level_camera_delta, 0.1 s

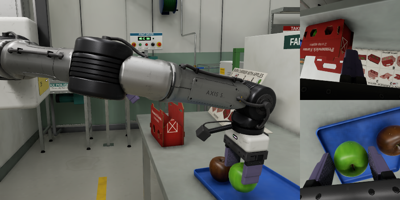R 210 274 573, -4 99 13, -23 -13 96, 64. L -73 210 1172, 60 77 -22, 33 0 94, 0. Base. Camera 1209, 0 18 98, 100 2 0

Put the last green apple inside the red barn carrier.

R493458521500500500494 L500500500500500500501 B500500500
